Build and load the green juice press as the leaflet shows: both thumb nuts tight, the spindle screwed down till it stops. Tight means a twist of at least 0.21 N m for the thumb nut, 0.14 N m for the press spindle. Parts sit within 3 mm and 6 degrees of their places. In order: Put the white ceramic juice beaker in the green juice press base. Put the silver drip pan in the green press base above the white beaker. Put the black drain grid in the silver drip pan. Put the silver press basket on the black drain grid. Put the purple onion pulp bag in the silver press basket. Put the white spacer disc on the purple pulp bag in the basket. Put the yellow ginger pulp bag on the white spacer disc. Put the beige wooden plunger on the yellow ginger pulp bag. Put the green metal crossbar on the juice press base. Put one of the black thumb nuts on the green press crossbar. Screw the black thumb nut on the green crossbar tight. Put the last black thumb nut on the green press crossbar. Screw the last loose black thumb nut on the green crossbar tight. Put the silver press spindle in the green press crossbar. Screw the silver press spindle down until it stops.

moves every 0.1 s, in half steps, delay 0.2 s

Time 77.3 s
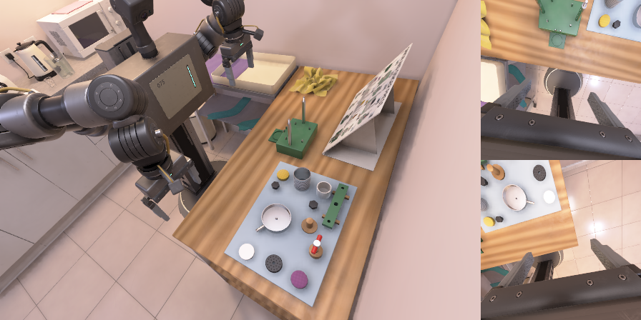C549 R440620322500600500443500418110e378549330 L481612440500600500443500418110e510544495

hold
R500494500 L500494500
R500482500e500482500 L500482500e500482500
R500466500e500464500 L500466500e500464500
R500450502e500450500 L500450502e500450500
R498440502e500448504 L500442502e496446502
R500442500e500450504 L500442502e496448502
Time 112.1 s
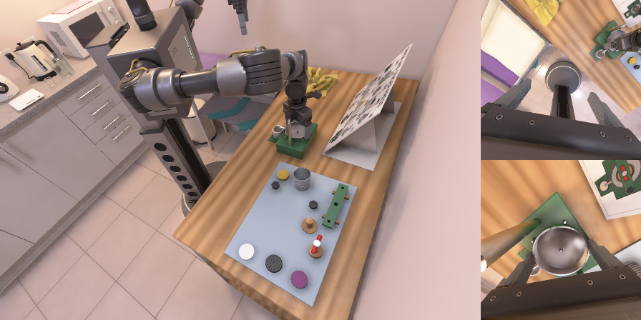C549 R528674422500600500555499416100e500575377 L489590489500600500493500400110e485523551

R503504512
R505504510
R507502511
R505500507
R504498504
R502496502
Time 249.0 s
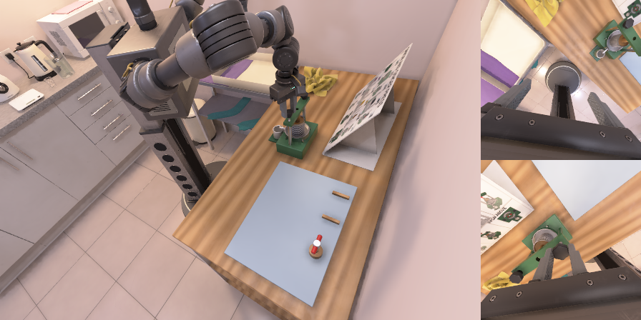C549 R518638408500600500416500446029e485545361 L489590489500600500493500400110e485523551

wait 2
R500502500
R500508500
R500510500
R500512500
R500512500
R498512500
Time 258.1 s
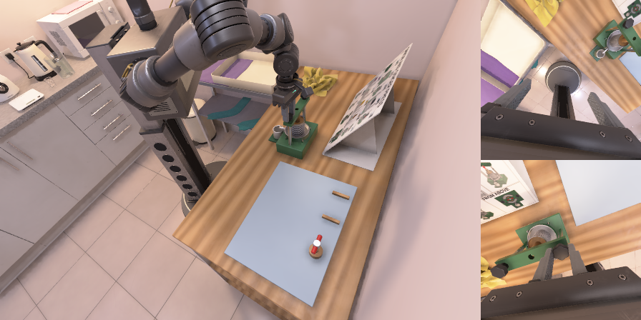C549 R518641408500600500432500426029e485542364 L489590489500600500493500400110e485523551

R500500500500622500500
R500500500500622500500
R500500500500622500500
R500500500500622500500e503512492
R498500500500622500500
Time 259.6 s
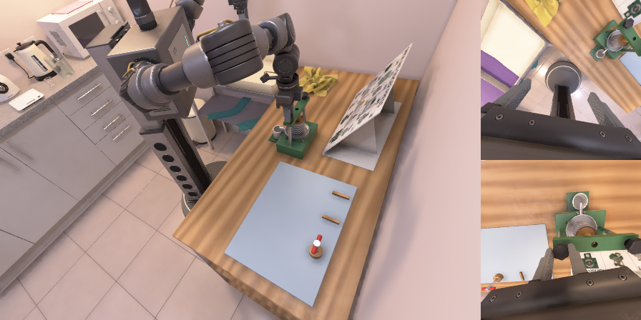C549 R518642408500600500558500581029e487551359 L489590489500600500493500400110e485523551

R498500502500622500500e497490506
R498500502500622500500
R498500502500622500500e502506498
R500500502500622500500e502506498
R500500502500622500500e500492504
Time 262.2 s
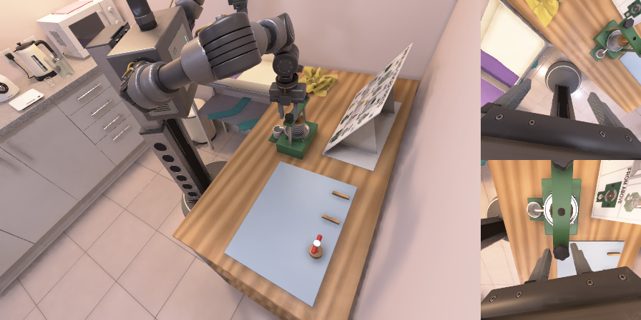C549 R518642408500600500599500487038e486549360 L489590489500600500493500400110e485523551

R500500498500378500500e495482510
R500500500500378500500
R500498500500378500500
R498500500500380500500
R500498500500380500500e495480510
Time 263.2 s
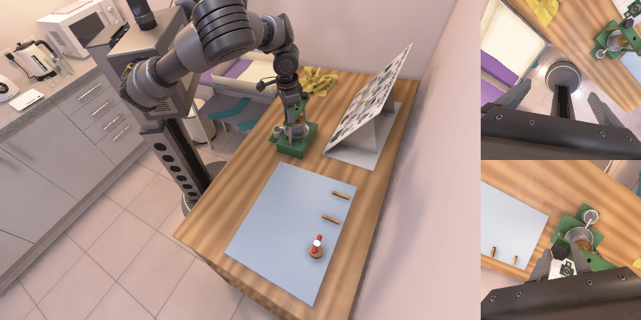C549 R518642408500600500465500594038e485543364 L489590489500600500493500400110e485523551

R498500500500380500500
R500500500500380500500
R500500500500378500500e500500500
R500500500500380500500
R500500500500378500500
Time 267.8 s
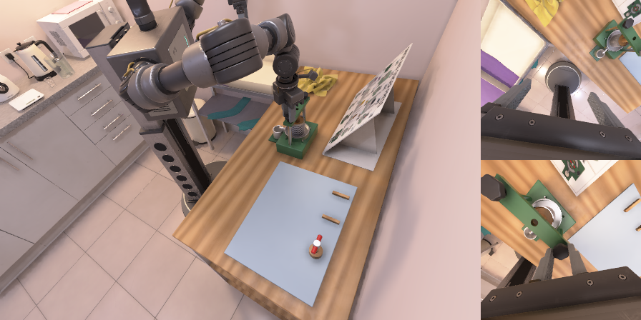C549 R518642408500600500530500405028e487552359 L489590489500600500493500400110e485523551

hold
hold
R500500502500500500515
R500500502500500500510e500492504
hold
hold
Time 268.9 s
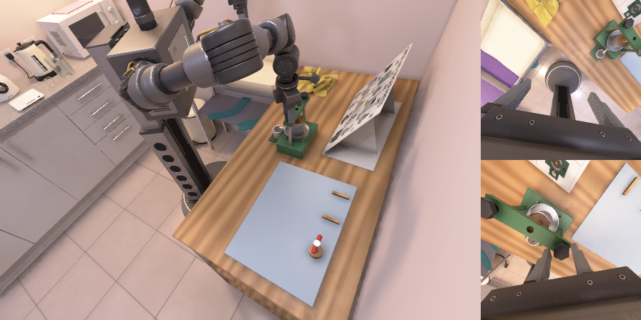C549 R518642408500600500527500404038e487552359 L489590489500600500493500400110e485523551

R500498500500382500500e495482508
R500500500500380500500
R500500500500378500500
R498500500500380500500e495484508
R498498500500378500500
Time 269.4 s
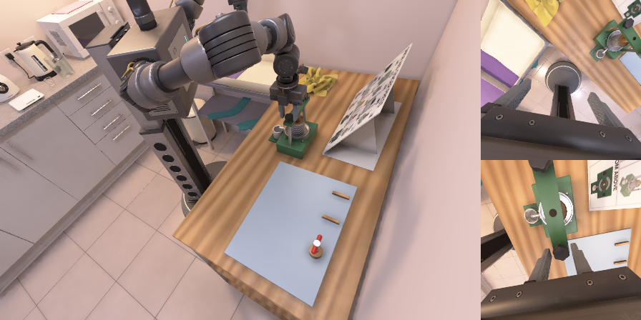C549 R518642408500600500594500466038e487549361 L489590489500600500493500400110e485523551

R500498500500378500500
R500498500500380500500e495482508
R500500500500380500500
R500500500500378500500
R500500500500378500500
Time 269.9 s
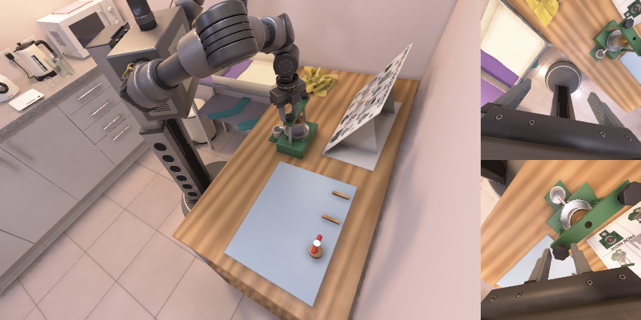C549 R518642408500600500578500563038e486545363 L489590489500600500493500400110e485523551

R500500498500378500500e498498498
R500500500502378500500
R500500500502378500500
R500500500500378500500e500498500
R500500500500380500500
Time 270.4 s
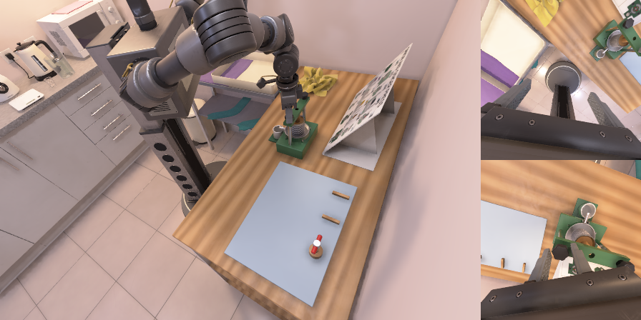C549 R518642408500600500485500599038e485543363 L489590489500600500493500400110e485523551

R500500500500378500500
R500500500500380500500e498498500
R498500500500378500500e500506496
R500500500500378500500
R500500500500378500500
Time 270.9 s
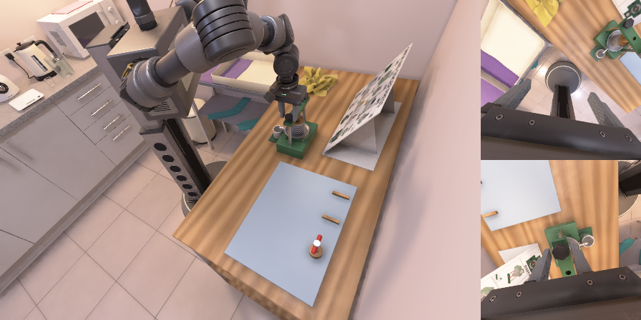C549 R518642408500600500408500539038e485543364 L489590489500600500493500400110e485523551

R500498500500378500500e500502498
R498498500500380500500
R500500500500380500500
R500500500500404500500
R500500500500446500500
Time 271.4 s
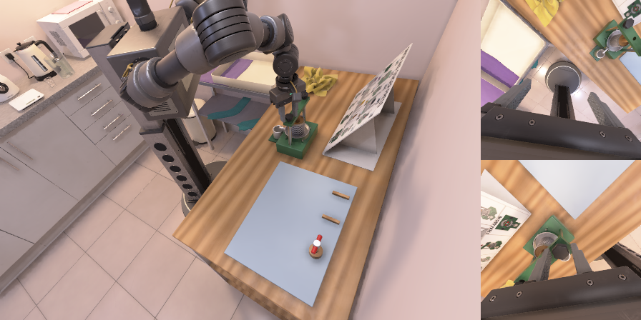C549 R518642408500600500419500441038e485543364 L489590489500600500493500400110e485523551

hold
hold
R500500500500500500482
hold
hold
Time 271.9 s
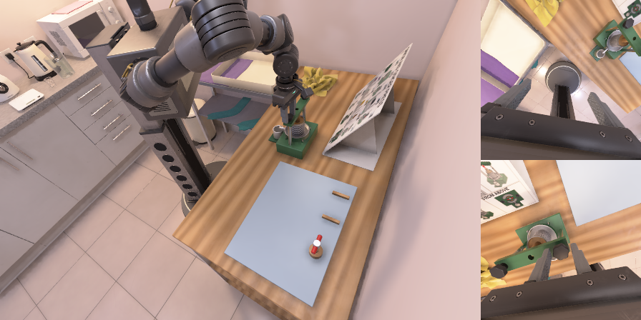C549 R518642408500600500435500424038e485542364 L489590489500600500493500400110e485523551

hold
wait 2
R500500500500526500500
R500500500500570500500
R500500500500604500500
R500500500500618500500
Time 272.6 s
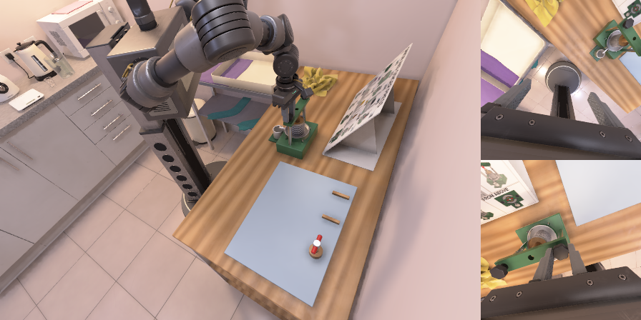C549 R518642408500600500427500431028e485543364 L489590489500600500493500400110e485523551

R500500500500620500500e503512492
R500500500500620500500
R500500500500622500500
R498500500500622500500
R498500500500622500500e505516492
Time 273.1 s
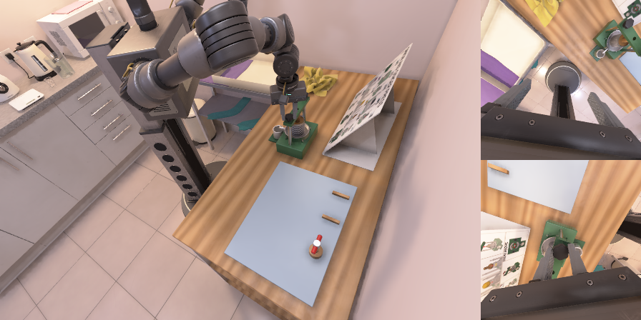C549 R518642408500600500403500523028e486547361 L489590489500600500493500400110e485523551

R498500500500620500500
R498500500500620500500
R498500500500622500500e503512494
R498500502500622500500
R498500502500622500500
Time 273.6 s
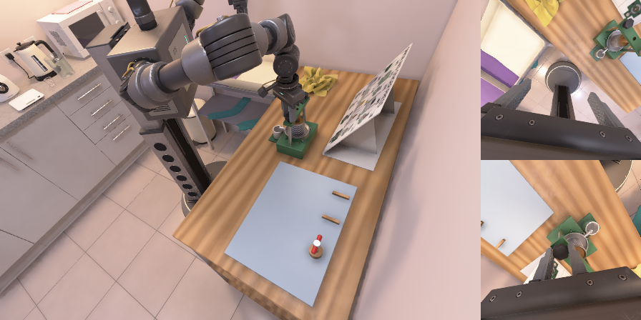C549 R518642408500600500470500595028e487551359 L489590489500600500493500400110e485523551

R498500502500622500500e500500500
R498500502500622500500e498492504
R498500502500620500500
R498500502500620500500
R498500502500622500500e500498500
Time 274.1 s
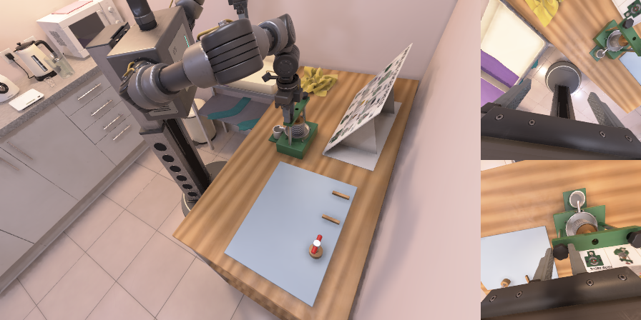C549 R518642408500600500566500575028e487552359 L489590489500600500493500400110e485523551

R498500502500622500500e499490506
R498500502500622500500
R500500502500622500500
R500500502500622500500e500498502
R500500502500620500500e498490504
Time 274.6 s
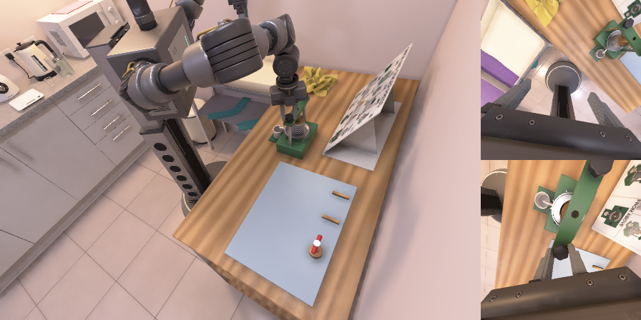C549 R518642408500600500598500482028e487553359 L489590489500600500493500400110e485523551

R500500502500622500500
R500500502500622500500e503510494
R500500502500598500500
R500500502500554500500
hold
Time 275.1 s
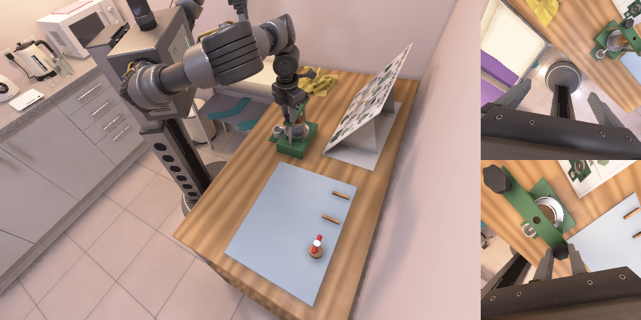C549 R518642408500600500536500407028e488553359 L489590489500600500493500400110e485523551

hold
hold
R500500502500500500515
R500500502500500500510
hold
hold
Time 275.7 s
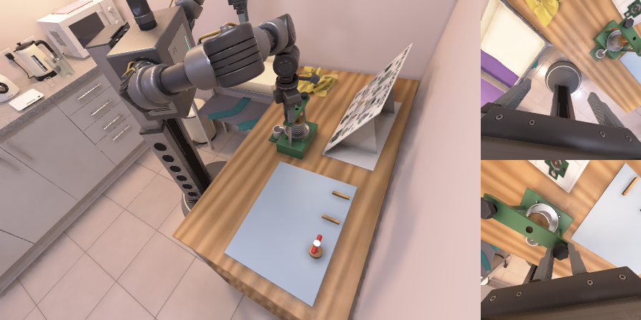C549 R518642408500600500522500403029e488553359 L489590489500600500493500400110e485523551

R500498500500476500500
R500498498500434500500
R500500498500400500500e496486504
R498500500500388500500
R498500500500384500500
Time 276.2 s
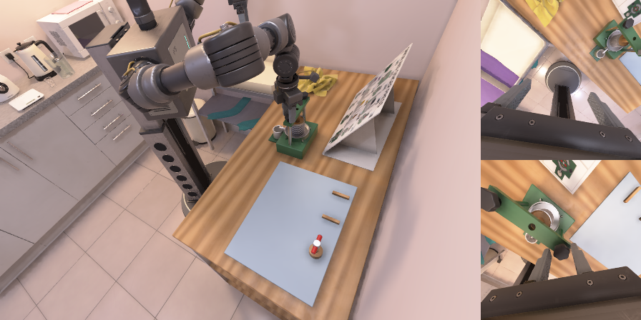C549 R518642408500600500548500412038e488552359 L489590489500600500493500400110e485523551

R500498500500384500500e495482506
R500500500500384500500
R500500500500384500500
R500500500500384500500e495484508
R500500500500384500500
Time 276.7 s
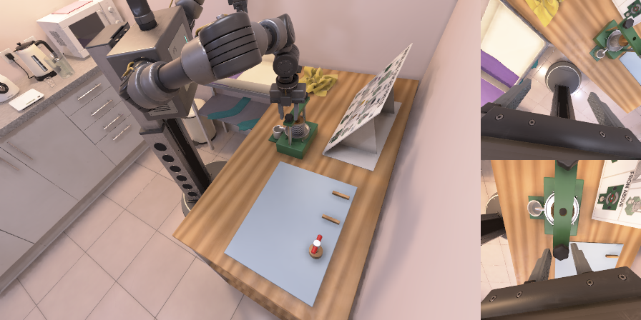C549 R518642408500600500600500490038e487549361 L489590489500600500493500400110e485523551

R500500500500386500500
R500498500500386500500e495484508
R500498500500384500500
R500500500500384500500
R500500500500384500500e495482510
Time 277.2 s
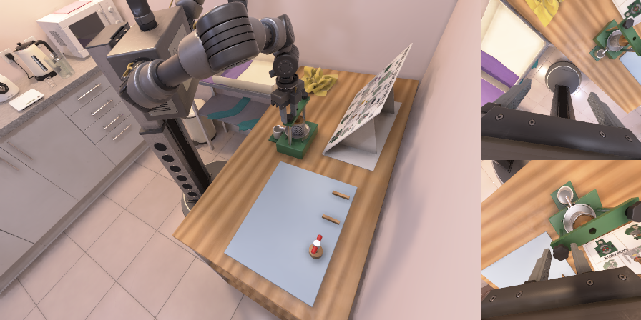C549 R518642408500600500563500578038e486545363 L489590489500600500493500400110e485523551

R500500500500384500500e498494502
R500498500500386500500
R498500500500386500500
R500500500500384500500e500500500
R500500500500384500500e503508494
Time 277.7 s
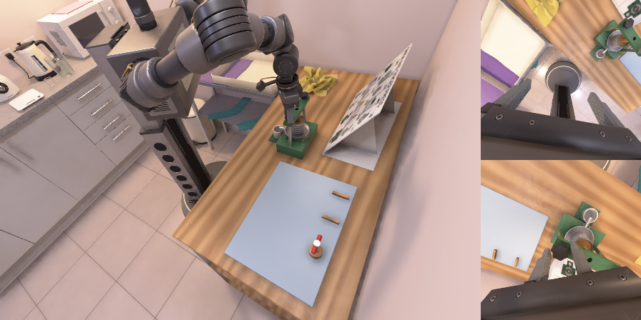C549 R518642408500600500471500596038e485543364 L489590489500600500493500400110e485523551

R500500500500386500500
R500500500500386500500
R500500500500384500500e500500500
R500500500500384502500
R498500500500384502500
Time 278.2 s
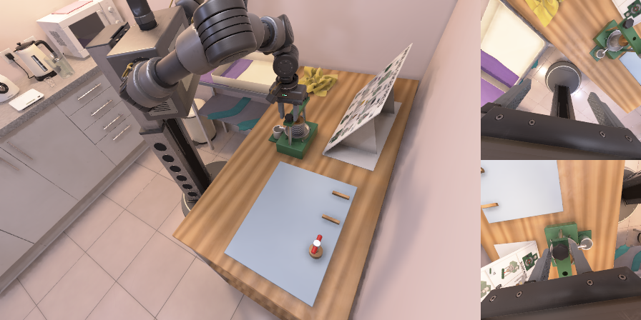C549 R518642408501600500404501529038e485543364 L489590489500600500493500400110e485523551

R500500500500384500500
R500500500500408500500e498500496
R500498500500450500500
hold
hold
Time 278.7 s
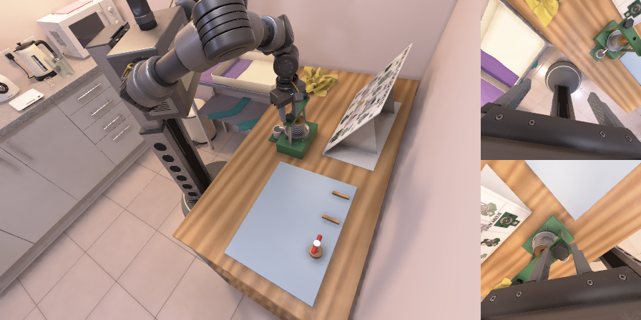C549 R518642408500600500417500444038e485543364 L489590489500600500493500400110e485523551

R500500500500500500482
hold
hold
hold
hold
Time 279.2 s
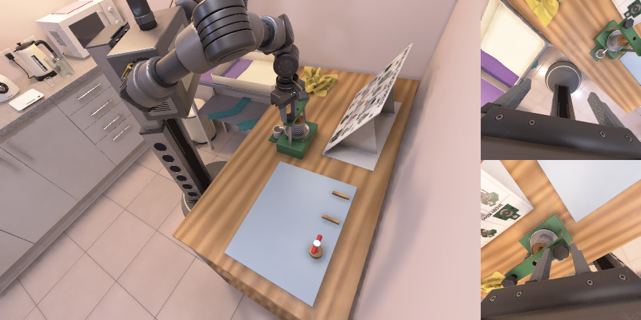C549 R518642408500600500419500442029e485543364 L489590489500600500493500400110e485523551

hold
R500500500500524500500
R500500500500564500500
R500500500500600500500
R500500500500614500500
R500500500500614500500
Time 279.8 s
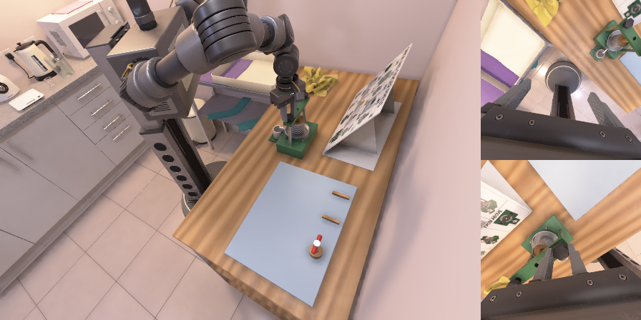C549 R518642408500600500406500465028e486545363 L489590489500600500493500400110e485523551

R500500500500614500500e503512492
R498500500500614500500
R498500500500614500500
R498500500500614500500
R498500500500616500500
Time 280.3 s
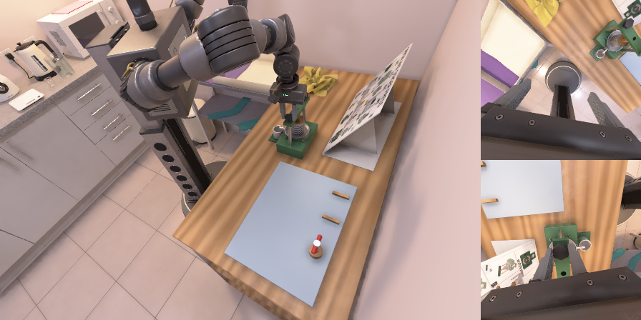C549 R518642408500600500419500558028e486549360 L489590489500600500493500400110e485523551

R498500500500614500500e502510496
R498500500500614500490
R498500502500614500500
R498500502500614500500e504512498
R498500502500614500500e499494506
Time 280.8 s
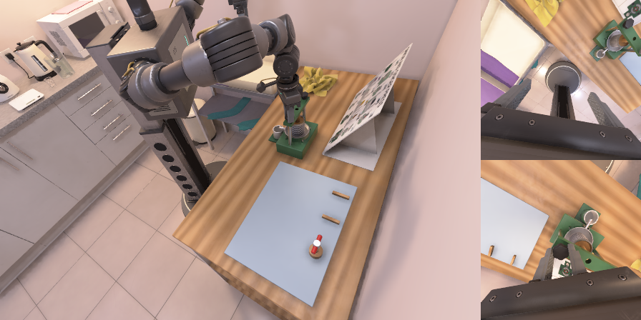C549 R518642408500600500502500600028e487552359 L489590489500600500493500400110e485523551

R498500502500614500500
R498500502500614500500e500502500
R498500502500616500500
R498500502500592500500e500498500
R498500502500550500500
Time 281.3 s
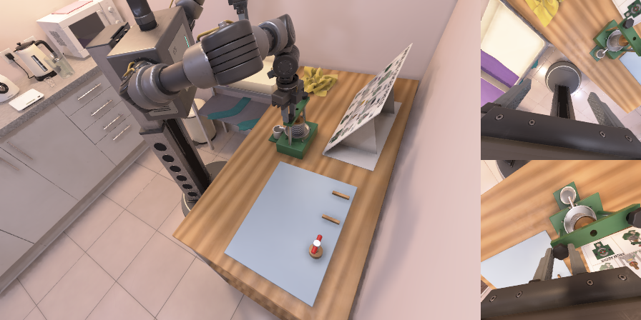C549 R518642408500600500584500555028e487553359 L489590489500600500493500400110e485523551

hold
hold
hold
R498500502500510500500
R500500502500522500500
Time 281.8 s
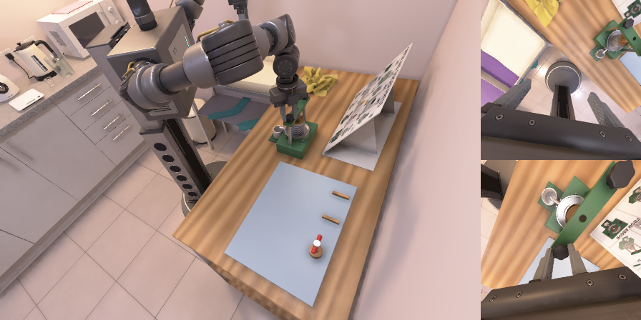C549 R518642408500600500597500525028e487552359 L489590489500600500493500400110e485523551

R500500502500530500500
R500500502500532500500
R500500502500530500500
R500500502500530500500
R500500502500530500500e500498500
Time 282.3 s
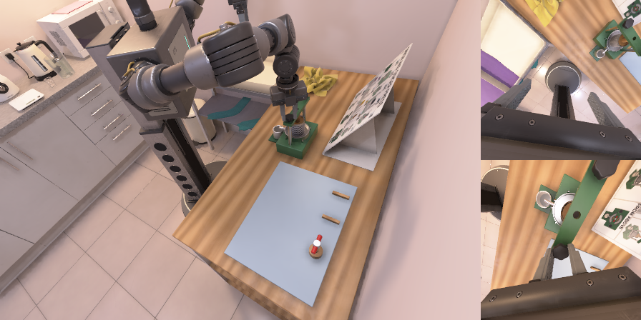C549 R518642408500600500600500502028e488553359 L489590489500600500493500400110e485523551

R500500502500532500500e498488504
R500500502500532500500e495482506
R500500502500530500500
R500500502500530500500
R500500502500532500500
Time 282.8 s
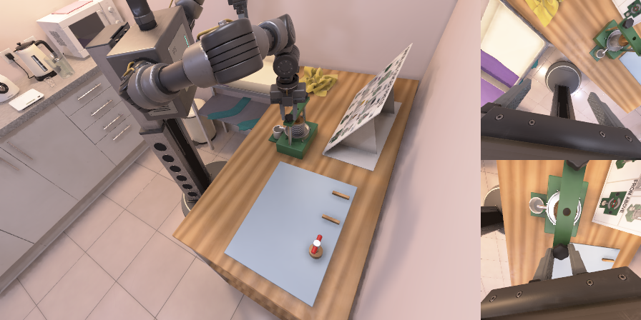C549 R518642408500600500597500476028e487551359 L489590489500600500493500400110e485523551

R500500502500532500500
R500500502500532500500e500500500
R500500502500532500500
R500500502500532500500
R500500502500524500500
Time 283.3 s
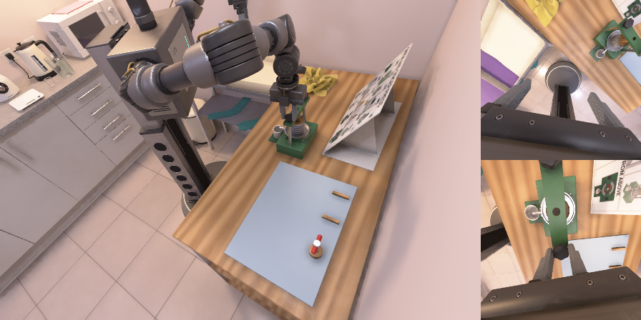C549 R518642408500600500588500452028e487552359 L489590489500600500493500400110e485523551

R500500502500518498500
R500500500500498500500
hold
hold
hold
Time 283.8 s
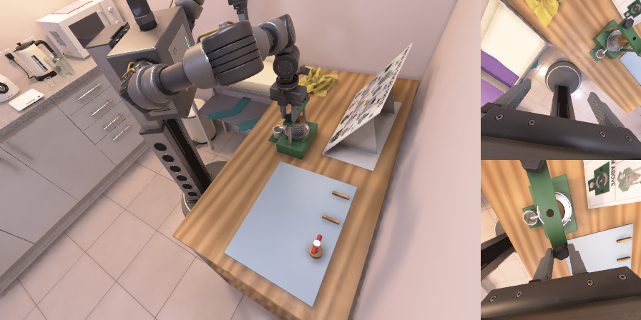C549 R518642408500600500583500444028e487552359 L489590489500600500493500400110e485523551

hold
R500500500500498500514
hold
hold
hold
hold
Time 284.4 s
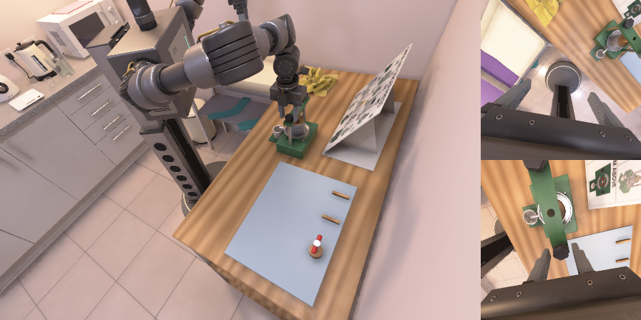C549 R518642408500600500583500445042e487553359 L489590489500600500493500400110e485523551

hold
R498478498
R499456490500500500503e482462498
R501444460e466454477
R502454426e458468454
R503480398500500500497e456494434
R504508386e458512430
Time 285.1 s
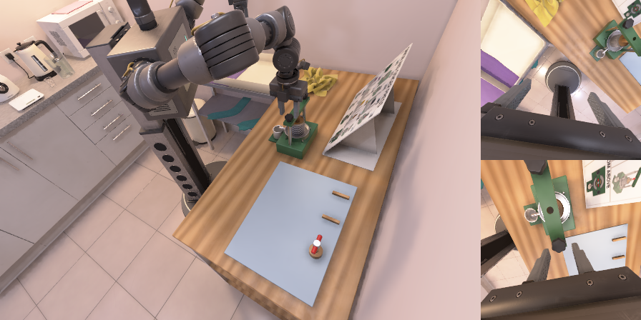C549 R518635403500600500584500445045e482546355 L489590489500600500493500400110e485523551

R504528382e462524432
R506534384e463528437
R504536386e463528441
R504536388e466528449
R504536386e466528453
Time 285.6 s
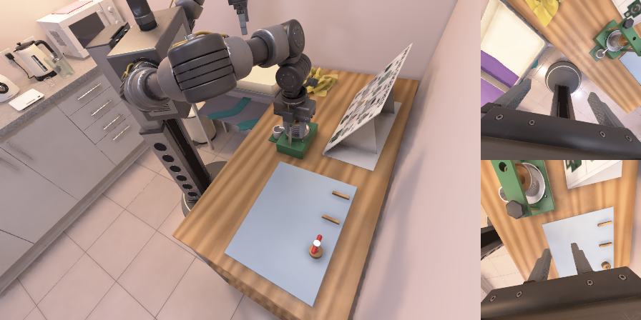C549 R519638375500600500584501445040e472551338 L489590489500600500493500400110e485523551

R504536386500500500497e469526459
R506536386
R506534386
R504534386498500498500
R504534386e484542473
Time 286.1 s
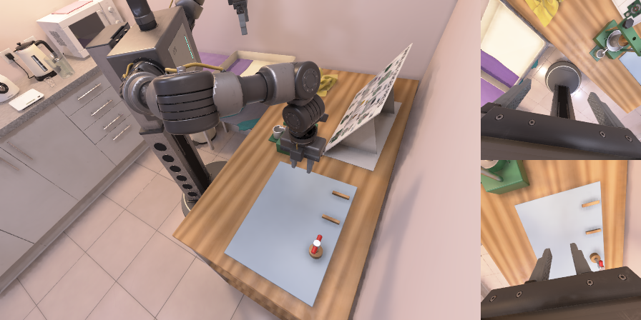C549 R520647347499600501584501445037e465558329 L489590489500600500493500400110e485523551

R504536386
R506536386498500500503
R505534392
R507530402e512544499
R504522426
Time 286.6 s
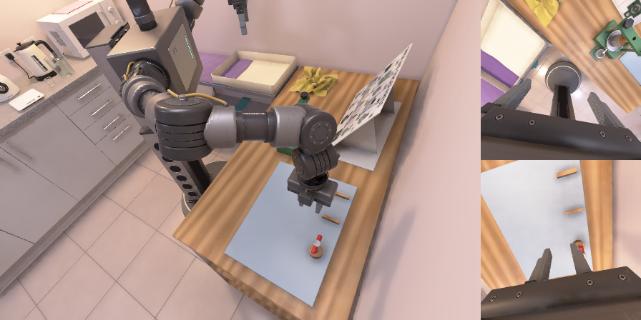C549 R521656319500600500584501445037e464567325 L489590489500600500493500400110e485523551

R502516450500500500503
R502508474500498500503
R501504488498500498495
R500500496498500498500
hold
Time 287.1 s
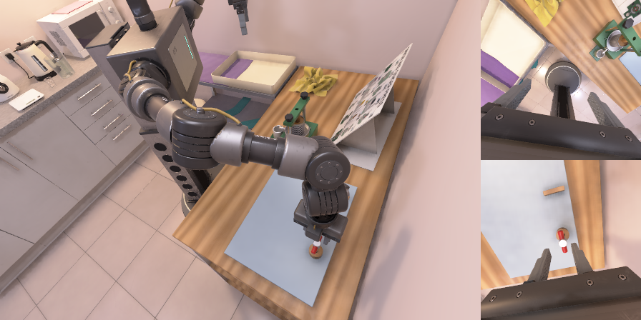C549 R522660305499600501584501446035e466573325 L489590489500600500493500400110e485523551

R500500500
hold
hold
hold
R500514500
R500532498
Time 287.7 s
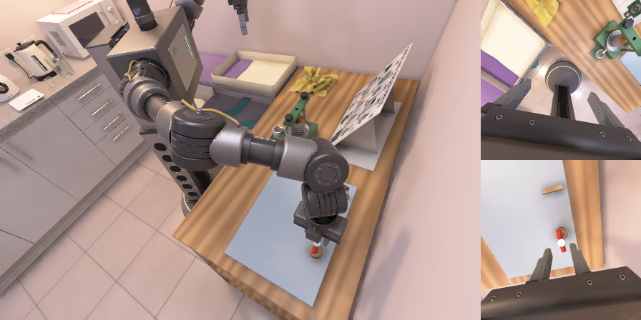C549 R522660304500600500584500446035e466573325 L489590489500600500493500400110e485523551

R500550498
R502554498e510540505
R500546500e506536505
R500530500500500500500
R500514502
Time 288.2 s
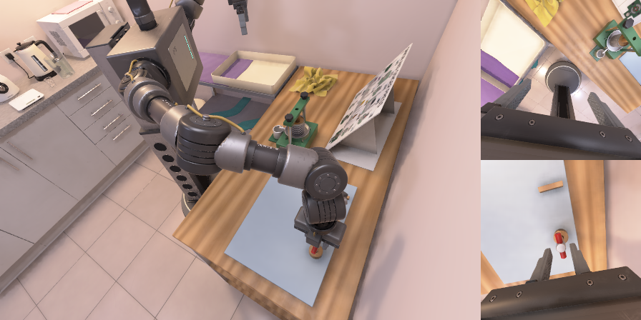C549 R522670304500600500584500446035e468580325 L489590489500600500493500400110e485523551

R500506502
hold
R500502500
hold
R500500500500500500474
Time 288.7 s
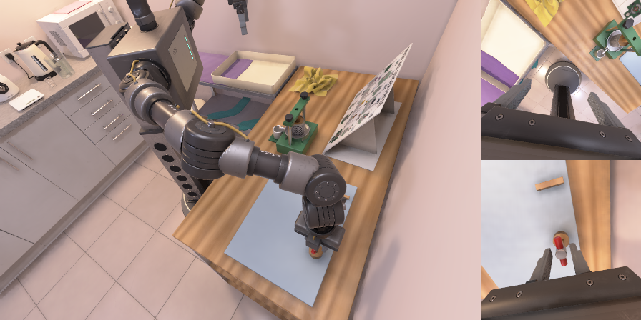C549 R522673304500600500584500446035e468581326 L489590489500600500493500400110e485523551

hold
hold
hold
hold
hold
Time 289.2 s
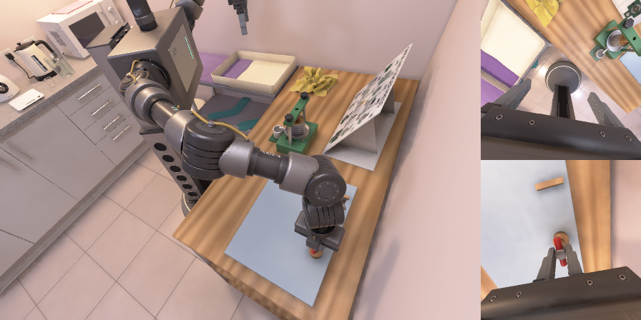C549 R522673304500600500584500446019e468581326 L489590489500600500493500400110e485523551

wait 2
R500478504500498500500
R501452510500492500500
R501428534500472500500
R503418562502452500500
R501426580500436500500
R502442589500428500500
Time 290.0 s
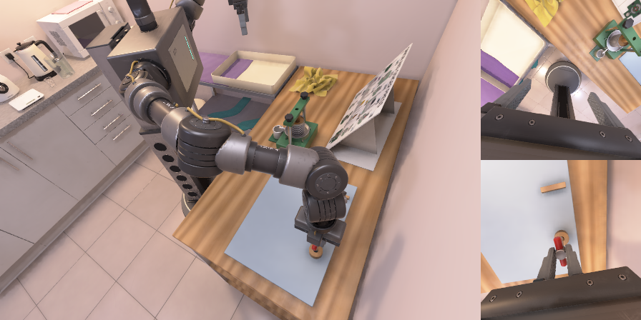C549 R522664308500600500590500456019e465574324 L489590489500600500493500400110e485523551

R502458591500426502500
R504464593502424502500
R504470593502426502500e509464517
R504470593502426500500e514464521
R504470593500426500500
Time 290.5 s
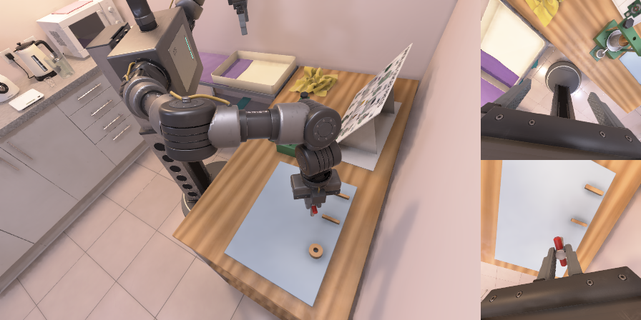C549 R523651330500600500599500516019e465564326 L489590489500600500493500400110e485523551

R502470591500426500500
R504470593500424500500
R504470591502426500500
R504470593502426500500
R504470591500426500500e526464544
